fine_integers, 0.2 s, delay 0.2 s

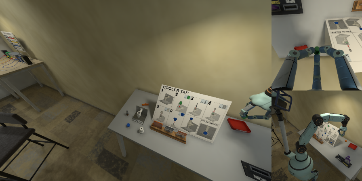R 437 -336 243, 1 0 -100, 76 65 1, 13, tips 0 -14 146, 14 7 146, -11 7 146. Base. Camera 57 223 666, 76 11 -65, 15 -99 0
43679,-33624,24290,13144,28434,81,1306,0,-1438,14580,1436,732,14614,-1096,718,14589,0,0,0

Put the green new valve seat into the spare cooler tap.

42208,-24976,28679,11271,29310,50,28,0,-733,14271,351,199,14016,-273,157,14189,7,-15,-5
